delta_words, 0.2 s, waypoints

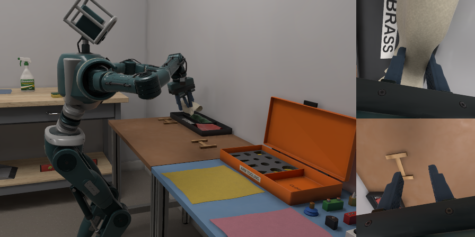R 43 304 1570, 24 97 10, -89 26 -36, 41. L 91 411 2181, 40 90 17, 83 -43 35, 30. Base. Camera 526, 1 23 97, 100 -3 0

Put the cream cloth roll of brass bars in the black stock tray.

R left 1 tipaway 0 L right 12 away 4 tipaway 1 tipright 1 close 10 B500500500
